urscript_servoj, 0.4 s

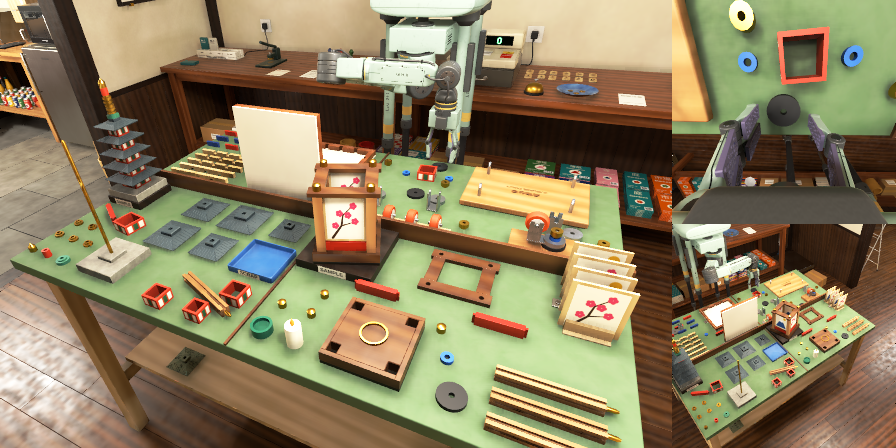R joints 37 106 -77 135 110 -88 99, 497 178 51, 0 0 -100, 1 -100 0, 62. Torso joints 595. Base. Camera 1750 449 642, -73 -39 -56, -44 90 -5
servoj([0.6514, 1.8439, -1.3420, 2.3555, 1.9248, -1.5383, 1.7217])
rq_move(122)
set_torso([0.595])
set_base([0.000, 0.000, 0.0000])

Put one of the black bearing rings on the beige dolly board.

servoj([0.6439, 1.8182, -1.4269, 2.3830, 1.8437, -1.4908, 1.7383])
set_torso([0.593])
